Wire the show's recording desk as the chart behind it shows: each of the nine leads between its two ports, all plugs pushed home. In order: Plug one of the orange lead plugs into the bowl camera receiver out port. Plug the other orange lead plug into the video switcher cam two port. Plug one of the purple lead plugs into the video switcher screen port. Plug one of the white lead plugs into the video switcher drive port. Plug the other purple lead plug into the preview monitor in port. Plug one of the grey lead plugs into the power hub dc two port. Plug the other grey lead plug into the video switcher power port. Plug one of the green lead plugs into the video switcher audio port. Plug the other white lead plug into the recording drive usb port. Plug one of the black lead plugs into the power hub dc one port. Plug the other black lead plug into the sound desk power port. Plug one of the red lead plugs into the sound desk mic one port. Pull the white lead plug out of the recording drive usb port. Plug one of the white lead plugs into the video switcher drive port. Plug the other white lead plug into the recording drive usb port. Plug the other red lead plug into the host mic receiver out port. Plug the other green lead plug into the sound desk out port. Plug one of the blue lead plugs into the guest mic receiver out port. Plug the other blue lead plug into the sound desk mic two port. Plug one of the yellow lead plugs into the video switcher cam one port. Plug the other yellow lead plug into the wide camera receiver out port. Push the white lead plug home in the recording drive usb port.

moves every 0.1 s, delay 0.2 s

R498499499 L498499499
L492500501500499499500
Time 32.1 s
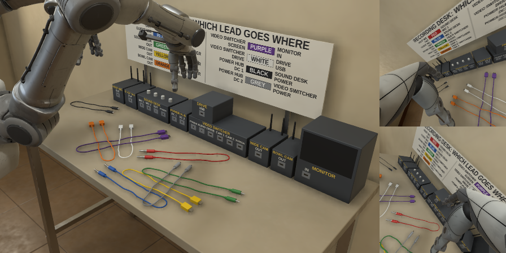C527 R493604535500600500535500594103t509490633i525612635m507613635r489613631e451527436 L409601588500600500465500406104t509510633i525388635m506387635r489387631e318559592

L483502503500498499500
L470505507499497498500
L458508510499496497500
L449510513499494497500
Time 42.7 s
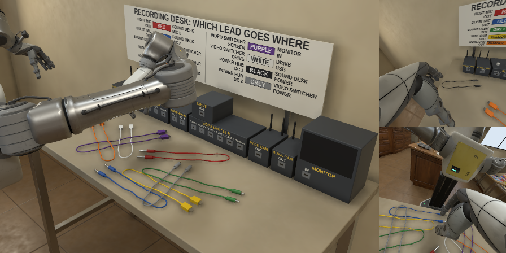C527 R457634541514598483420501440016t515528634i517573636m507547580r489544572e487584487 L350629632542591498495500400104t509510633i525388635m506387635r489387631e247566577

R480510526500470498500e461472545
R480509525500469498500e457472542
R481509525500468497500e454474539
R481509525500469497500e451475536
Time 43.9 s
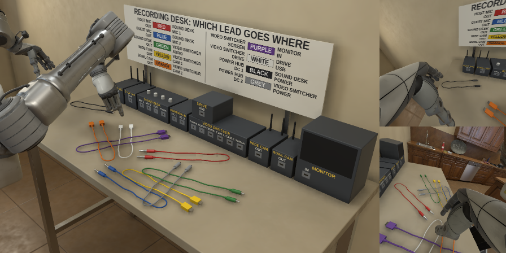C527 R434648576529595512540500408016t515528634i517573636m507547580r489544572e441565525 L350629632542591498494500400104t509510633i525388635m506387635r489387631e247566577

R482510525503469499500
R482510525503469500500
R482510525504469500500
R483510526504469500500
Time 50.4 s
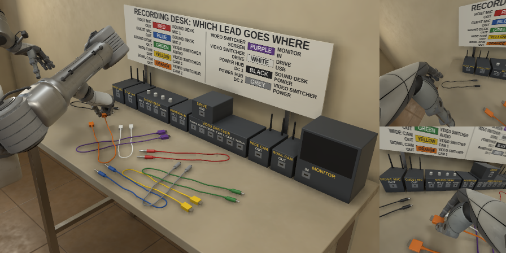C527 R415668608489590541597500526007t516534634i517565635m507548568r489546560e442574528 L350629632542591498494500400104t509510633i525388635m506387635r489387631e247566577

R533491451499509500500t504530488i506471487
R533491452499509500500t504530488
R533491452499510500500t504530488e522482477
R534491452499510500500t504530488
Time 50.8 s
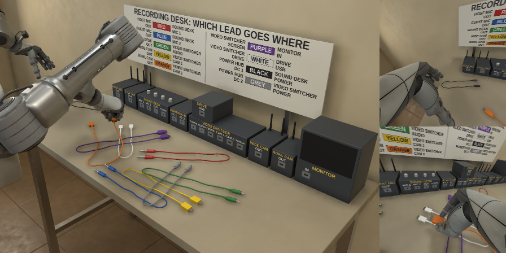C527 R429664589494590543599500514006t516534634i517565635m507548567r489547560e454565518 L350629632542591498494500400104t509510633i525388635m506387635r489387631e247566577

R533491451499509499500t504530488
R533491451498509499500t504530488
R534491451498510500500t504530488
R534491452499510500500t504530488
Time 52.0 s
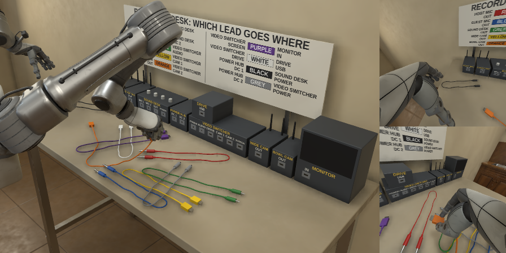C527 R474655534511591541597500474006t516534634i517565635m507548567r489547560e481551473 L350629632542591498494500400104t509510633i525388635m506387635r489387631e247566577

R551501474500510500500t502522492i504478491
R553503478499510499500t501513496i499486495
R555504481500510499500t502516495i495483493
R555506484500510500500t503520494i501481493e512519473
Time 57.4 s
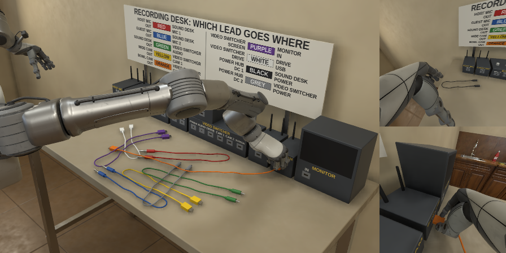C527 R575675523530591530572499431006t516534634i517565635m507548568r489547560e496587465 L350628632542591498494500400104t509510633i525388635m506387635r489387631e247566577

R501500501
hold
Rt505529488
Rt504528489i505472487
R500500501t502514496i502486495
Rt500499500i499500500
Ri499500500
Ri500501500
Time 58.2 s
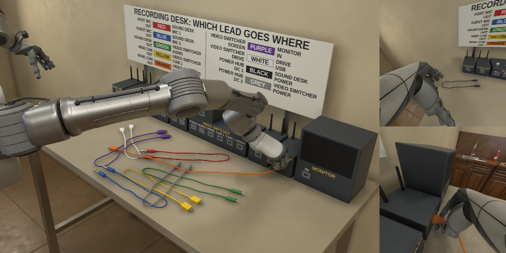C527 R575674523530590530572499431007t516533634i517566635m507548568r489547560e496587465 L350629632542591498494500400104t509510633i525388635m506387635r489387631e247566577

Rt500499500
R499499499i500500499
Rt499496500i500503500
Ri500503500
Ri500503500
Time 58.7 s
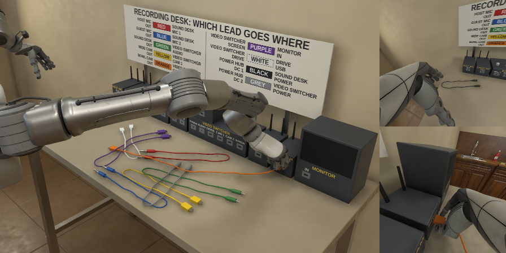C527 R576675523530590531572500431010t515531634i517568635m507548568r489547560e496587465 L350629632542591498495500400104t509510633i525388635m506387635r489387631e247566577

Rm500499505r500498505
Rt500501500
R499499498m500499505r500499506
Rr500499506
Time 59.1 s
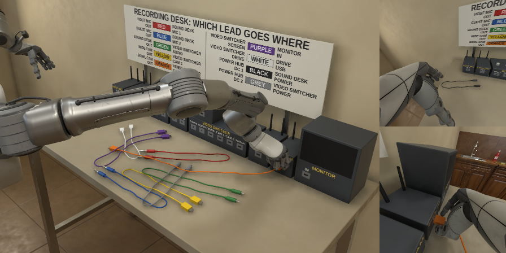C527 R576675523530590531572500431015t515528634i517571635m507548570r489545562e496587465 L350629632542591498494500400104t509510633i525388635m506387635r489387631e247566577

R499499498m500498505r500499506
R498495497
R496487496m500499504
R492480492r500500501
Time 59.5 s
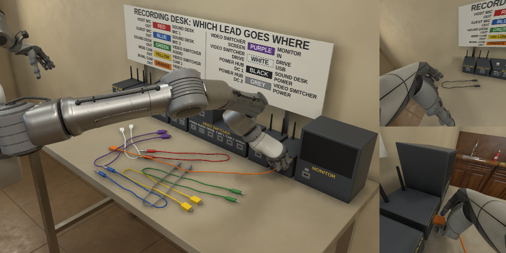C527 R575675523530590531572500431013t515529634i517572635m507546575r489544570e496586465 L350629632542591498494500400104t509510633i525388635m506387635r489387631e247566577

R486475486m500501502
R476475482500499500500
R466478483500497500500
R458484486500496501500m500501501
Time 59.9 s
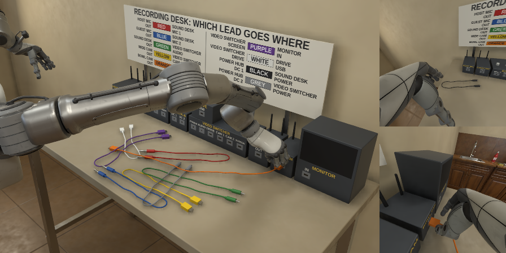C527 R571666519530590531572499431013t515529634i517572635m507546578r489544571e495577457 L350629632542591498494500400104t509510633i525388635m506387635r489387631e246566577

R454488489500495501500e495477479
R457491491499495501500e495481484
R463493492499495501500m499501501e495485487
R471495494499496501500
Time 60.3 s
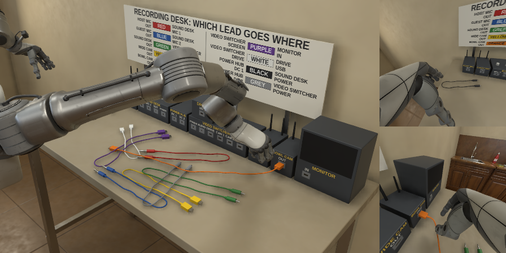C527 R554660514529590533577499436013t515529634i517572635m507546579r489544571e493566446 L350628632542591498494500400104t509510633i525388635m506387635r489387631e247566577

R479496495
R485497497500498501500
R490498497
R493498497500499501500
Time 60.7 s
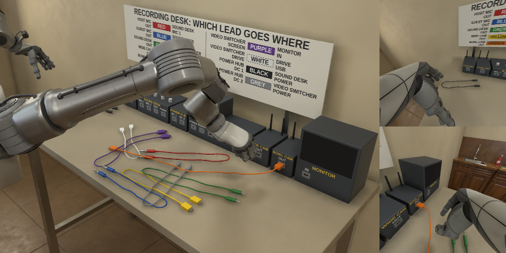C527 R543658512527590534580499439014t515529634i517572635m506547580r489544571e492563442 L350629632542591498494500400104t509510633i525388635m506387635r489387631e247566577

R495498498
hold
hold
hold
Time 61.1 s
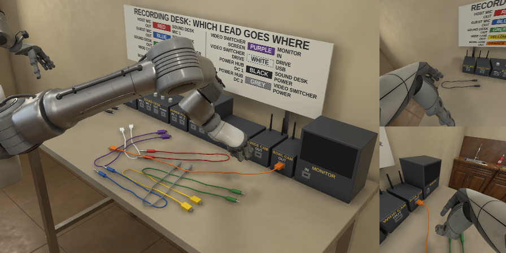C527 R540658511525590534580500441014t515529634i517572635m506547580r489544571e492562441 L350629632542591498494500400104t509510633i525388635m506387635r489387631e247566577

R499499499t499498501i499503501
Rt498489502i499513502
Rt496476502i499527502
Rt495471499i500530499
Rt496472497i501526497
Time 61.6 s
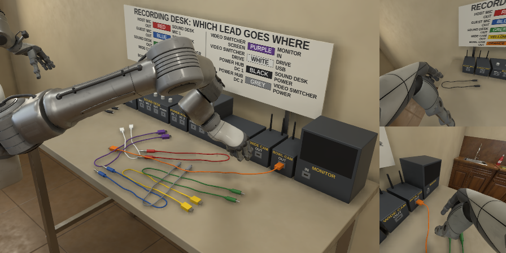C527 R540657512525591534580500441032t513518636i516586638m506547580r489544571e492562441 L350629632542591498494500400104t509510633i525388635m506387635r489387631e247566577

hold
Ri500507498
hold
hold
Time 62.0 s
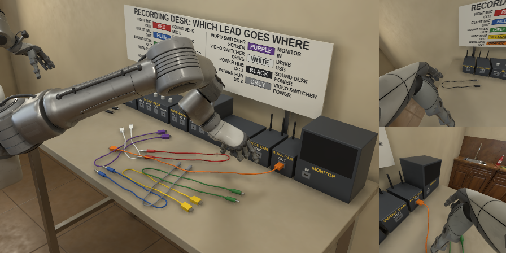C527 R540657512525591534580500441073t509490633i516612634m506547580r489544571e492562441 L350629632542591498494500400104t509510633i525388635m506387635r489387631e247566577

B500502500
B500511500
B500526500
B500541499
B500552499
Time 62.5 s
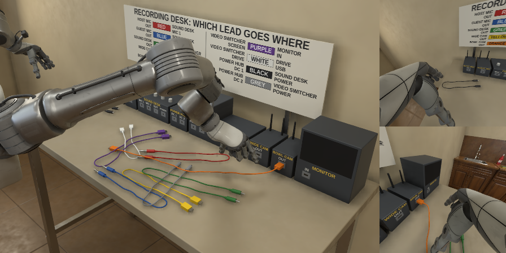C527 R538658514525590535580501441073t509490633i516612634m506547580r489544571e488562444 L348628634542591498495501400104t509510633i525388635m506387635r489387631e243566581

B500557500
B500556500
B500549500
B500536500
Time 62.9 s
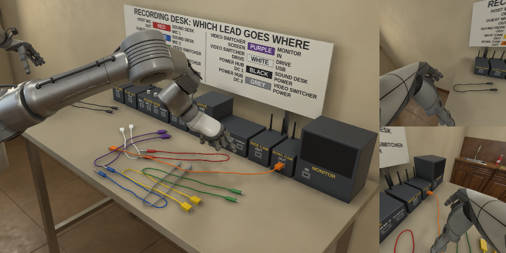C527 R520657530526591534580500441073t509490633i516612634m506547580r489544571e472562460 L330629651543590498494500400104t509510633i525388635m506387635r489387631e227566596

B500520500
hold
hold
hold
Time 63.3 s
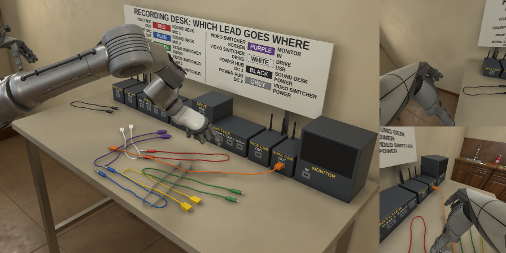C527 R513657537526591534580500440073t509490633i516612634m506547580r489544571e465562466 L323629658543590498494500400104t509510633i525388635m506387635r489387631e220566603

hold
hold
hold
hold
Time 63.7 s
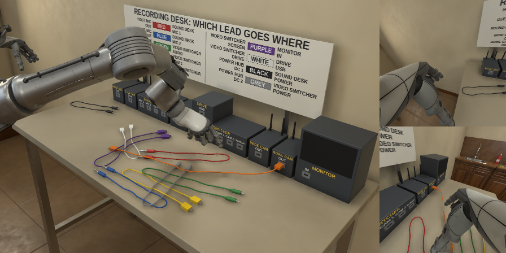C527 R513657536525591534580500440073t509490633i516612634m506547580r489544571e465562466 L323629657542591498494500400104t509510633i525388635m506387635r489387631e220566603

hold
R492503497500499500500t500502500i500495501
R481506496500498500500t501506501i500490502e502506495
R469510494500496500500t501509500i500488501e503509491
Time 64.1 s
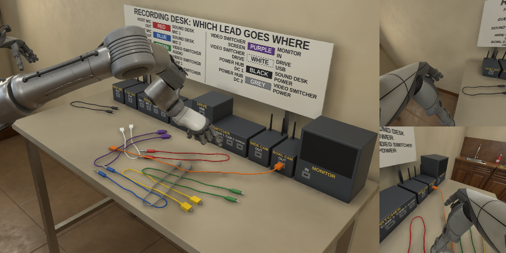C527 R512658536525591534581500441072t509491633i516611634m506547580r489544571e465562466 L323629657542591498494500400104t509510633i525388635m506387635r489387631e220566603

R461514492500495500500t502510500i500489500
R457518492500494500500t502510500i500490497
R457522493500495500500t502510497i500490494
R467526496500496501500t502510494i500490491
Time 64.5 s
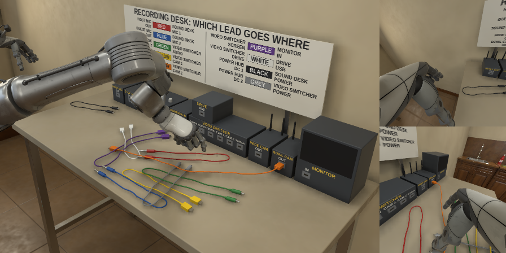C527 R497664534523590536584499446052t511503634i516595635m506547580r489544571e465565463 L323628657542591498494500400104t509510633i525388635m506387635r489387631e220566603

R480528499500497501500t502510491i500490491
R491524501t502510491i500491494
R496518501t502510494i501490497
R499512501t502509497i502490499
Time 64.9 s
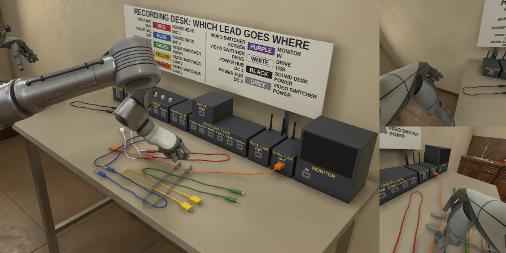C527 R488674533521591537587500450032t514516625i516582624m506547580r489544571e467570468 L323629657542591498494500400104t509510633i525388635m506387635r489387631e220567603

R500509501t501507499i500495500
R500506500i501496500
R500503500t501504500i500496500
Rt500502500
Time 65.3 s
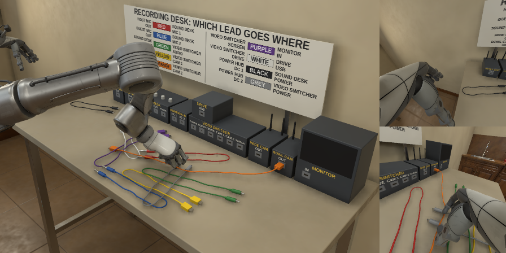C527 R487679534521591537587500450018t516526622i518573623m506547580r489544571e468573471 L323629657542591498494500400104t509510633i525388635m506387635r489387631e220566603

R500500499t501504500
Rt500501500i500499500
Rt500505499i501495498m500500499r500500499
Rt500501500i500499500m501500500r500499500
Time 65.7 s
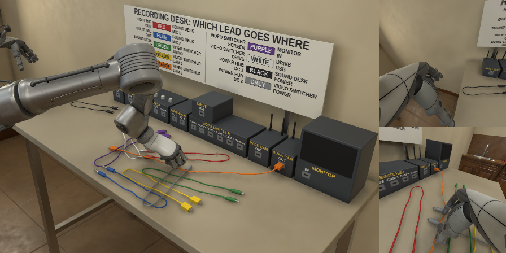C527 R488679534521591537587500450013t516529622i518570623m506547580r489544571e468573471 L323629657542591498494500400104t509510633i525388635m506387635r489387631e220566603

Rt500501500i500499500r499500500
Rt500506499i500494499m500500498r500500498
R500499500t500501501i500501501m499500500r500501500
Rr500500501
Rm500500502
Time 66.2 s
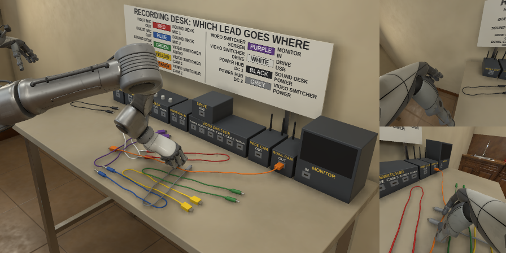C527 R488679534521591537587500450007t517533621i519566623m507547579r489543570e468573471 L323629657542591498494500400104t509510633i525388635m506387635r489387631e220566603

Rt500499500
hold
R498503499
R497511501
R497515503e502510515
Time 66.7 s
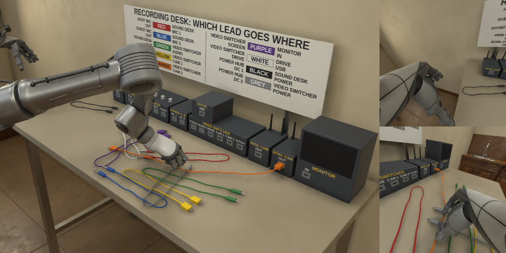C527 R488679534521591537587500450010t517532622i518570624m507547580r489543572e468574472 L323629657542591498494500400104t509510633i525388635m506387635r489387631e220566603

R500515504e501509516
R503510506e501507512
R505506506i499501500
R504504505
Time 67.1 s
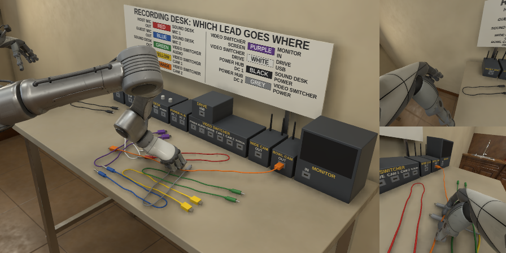C527 R487685536521591537587500450008t517533622i519569623m507547580r489543572e469577477 L323629657542591498494500400104t509510633i525388635m506387635r489387631e220566603

R502505502t500499500
R501504500t500498501
hold
hold
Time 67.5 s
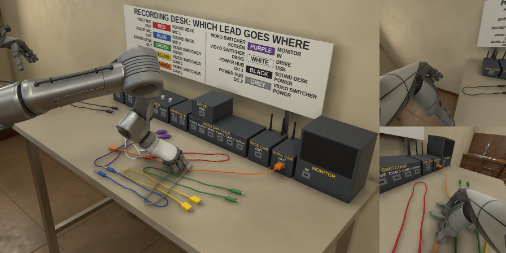C527 R488686538521591537587500450009t517533621i518570623m507547580r489543572e469578478 L323629657542591498494500400104t509510633i525388635m506387635r489387631e220566603

Rt500500502i500498501
Rt500502501i500496500
Ri500495500
R501504500t501503501i501495500
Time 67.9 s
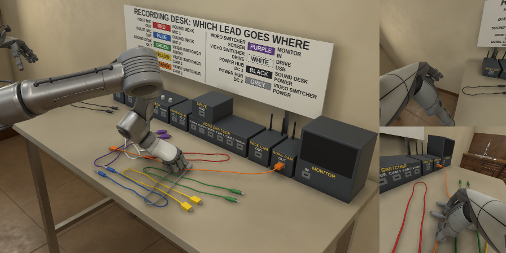C527 R488686538521591537587500450009t517533621i518569624m507547580r489543572e469578478 L323629657542591498494500400104t509510633i525388635m506387635r489387631e220566603

Rt500498501i501495500
Ri500498500
Rt500504500i501494498m500500499r500500499
Rt501512498i502488494m500500497r500500497
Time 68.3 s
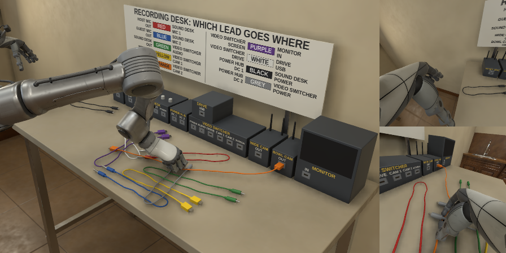C527 R488686538521591537587500450006t517534621i519565624m507547580r489543572e469578478 L323629657542591498494500400104t509510633i525388635m506387635r489387631e220566603

Rt502520494i504481489m500500496
Rt502519494i503484491r500500497
Rt501518494m500500497r500500497
Rt501517495m500500497r500500497
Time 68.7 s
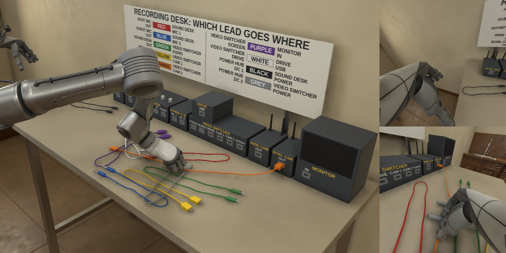C527 R488686539521591537587500450000t518538620i520558621m507547577r489543569e469578478 L323629658542591498494500400104t509510633i525388635m506387635r489387631e220566603

Rt501516495i502487494m500500497r500501497
Rt501516494m500500497r500501497
Rt501517494i502486492m500500497r500501497
Rt501517494i501486492m500500497
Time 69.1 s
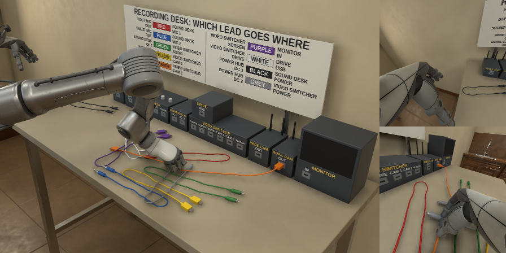C527 R488686539521591537587500450000t518540620i521556621m507547573r489544565e469578478 L323629657542591498494500400104t509510633i525388635m506387635r489387631e220566603

Rt500512496i500490494m500500501r501500500
Rt499501500i499502500m500500506r500499505
Rt499493502i498512503m500499506r500498507
Rt499492502i498514503m500500503r500499506
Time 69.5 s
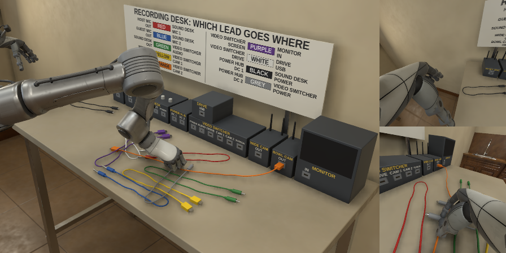C527 R488686539521591537587500450000t518540620i520556621m507547571r489544563e469578478 L323629657542591498494500400104t509510633i525388635m506387635r489387631e220566603

Rt498490503i497515504m500500502r500500504
Rt498489503i497515504m500500502
Rt498488503i497516504
Rt497487504i497516505m500500502
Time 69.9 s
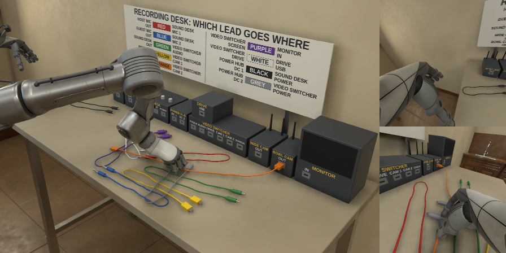C527 R488686539521591537587500450000t518538620i519562621m507546577r489543571e469578478 L323629657542591498494500400104t509510633i525388635m506387635r489387631e220566603

Rt498487504i498512503m500501502
Rt498492503i499507502
Rt500502500i501495499m500501500r500500499
Rt500510498i502487496m500500497r500500497
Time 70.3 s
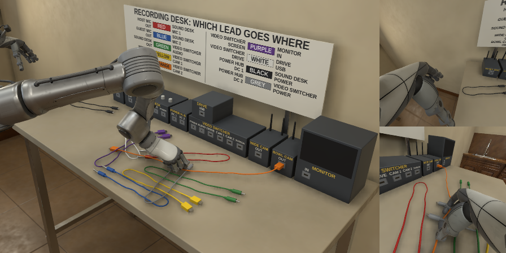C527 R489686538521590537587500450011t517533621i517575624m507547579r489543571e469578478 L323629657542591498494500400104t509510633i525388635m506387635r489387631e220566603

Rt501516495i503480492
Rt501515496m500500497r500500497
Rt500508499i501494499m500500497r500500497
R500498496t500503501i500499502m500500497r500500497
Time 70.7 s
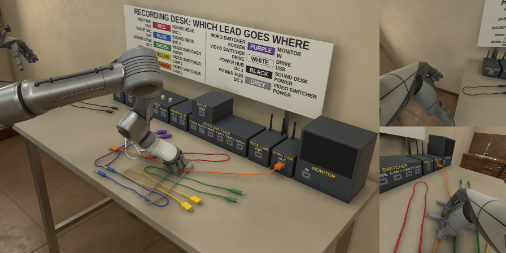C527 R488687539521591537587500450000t518540619i519562619m507547577r489543568e469578478 L323629658542591498494500400104t509510633i525388635m506387635r489387631e220566603

R499492493t499497502i499505503m500500497r500501497
R499487491t499497502i499504503m500500497
R498485491i499503502m500500501r500501501
R497487492t499494501i499503501m499500507r500499506
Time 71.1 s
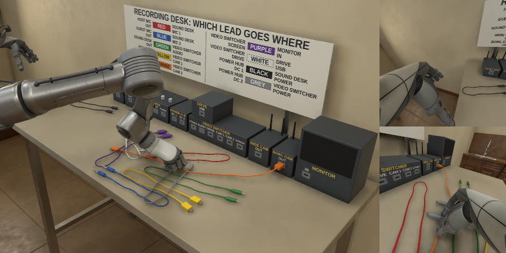C527 R488685537521591537587500450000t518540621i519564622m507547573r489544565e469576476 L323629658542591498494500400104t509510633i525388635m506387635r489387631e220566603

R498490494t499494500i500504500r500499506
R499493496m500500505r500499505
R499496497i500501500r500500502
Rt500499500
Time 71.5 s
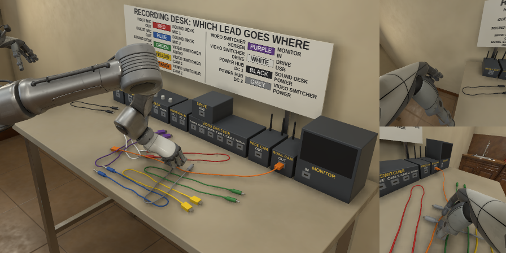C527 R487680535521591537587500450008t517533622i518569624m506547579r489543570e468573472 L323628657542591498494500400104t509510633i525388635m506387635r489387631e220566603

R500498499
R500499499
hold
hold
